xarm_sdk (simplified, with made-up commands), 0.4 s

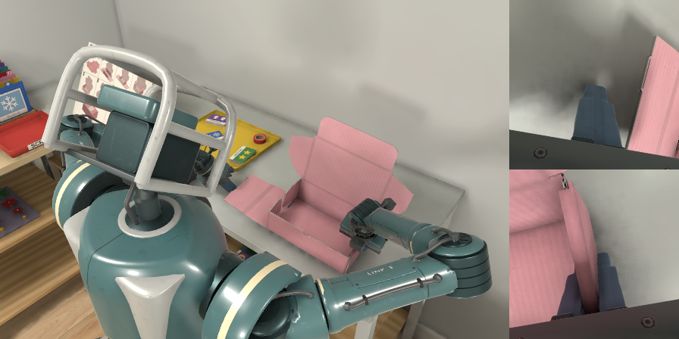R 531 -156 27, 41 17 -89, 9 -99 -15, 9. L 483 249 24, 42 -45 -79, 9 -84 53, 0. Base. Camera -253 -480 882, 60 53 -60, 65 -76 -2
right.set_servo_cartesian([530.9, -156.5, 27.5, -170.5, -24.9, 0.9])
right.set_gripper_position(73)
left.set_servo_cartesian([483.0, 248.9, 23.5, 146.0, -18.2, 18.0])
left.set_gripper_position(0)
base.move(0.0, 0.0, 0.0)

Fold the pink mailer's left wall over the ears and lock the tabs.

right.set_servo_cartesian([531.7, -155.8, 26.5, -173.7, -25.7, 2.3])
right.set_gripper_position(61)
left.set_servo_cartesian([485.4, 221.9, 29.4, 146.0, -18.2, 18.0])
base.move(0.1, 0.0, 0.0)
